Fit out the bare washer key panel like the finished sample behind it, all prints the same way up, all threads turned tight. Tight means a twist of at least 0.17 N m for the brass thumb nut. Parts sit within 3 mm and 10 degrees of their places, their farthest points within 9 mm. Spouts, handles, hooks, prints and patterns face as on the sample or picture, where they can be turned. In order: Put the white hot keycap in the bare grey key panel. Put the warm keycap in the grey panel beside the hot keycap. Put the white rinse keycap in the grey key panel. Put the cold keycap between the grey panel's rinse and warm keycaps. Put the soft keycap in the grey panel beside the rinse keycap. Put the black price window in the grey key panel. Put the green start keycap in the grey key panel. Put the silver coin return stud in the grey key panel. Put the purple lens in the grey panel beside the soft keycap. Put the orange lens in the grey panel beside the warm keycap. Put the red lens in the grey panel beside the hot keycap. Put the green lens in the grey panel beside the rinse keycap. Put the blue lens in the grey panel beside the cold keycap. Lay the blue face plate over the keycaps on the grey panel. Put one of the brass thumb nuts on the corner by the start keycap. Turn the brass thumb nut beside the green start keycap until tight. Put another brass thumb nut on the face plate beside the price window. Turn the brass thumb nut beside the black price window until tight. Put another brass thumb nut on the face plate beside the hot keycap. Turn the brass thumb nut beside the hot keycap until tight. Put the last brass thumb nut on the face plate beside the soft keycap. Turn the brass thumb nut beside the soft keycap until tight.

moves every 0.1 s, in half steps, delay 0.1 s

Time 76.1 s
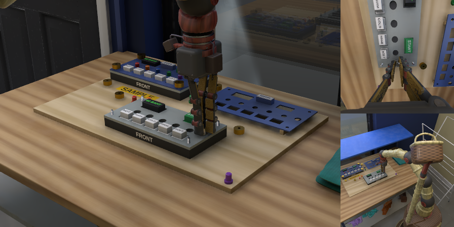C525 R513631517503600497565500576011e463511441

hold
R497496497501500502500
hold
hold
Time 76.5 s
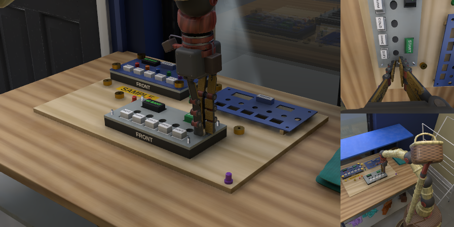C525 R513631517502600498565500576011e463510441

R499496498500500500510
R499496498500500500506
hold
hold
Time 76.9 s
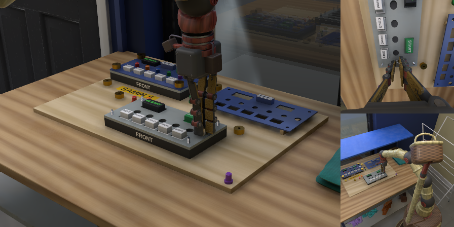C525 R513631517502600497565500576012e463511441

hold
hold
R502490496
R500482497
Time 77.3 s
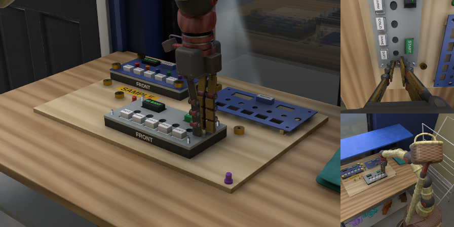C525 R513631517502600498565500576017e463510441

R501468492502506499500
R503456479503516500500
R513454451503536500506
R523466419503562500500
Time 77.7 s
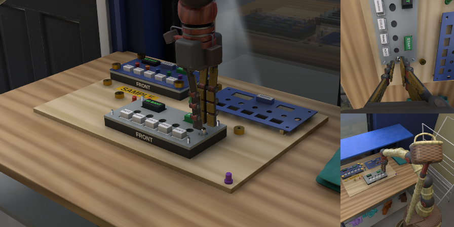C525 R514624513502600499574499567017e462506436

R527484397503580500500
R531494389504586502500
R531500389503586503500
R529508390501586502500
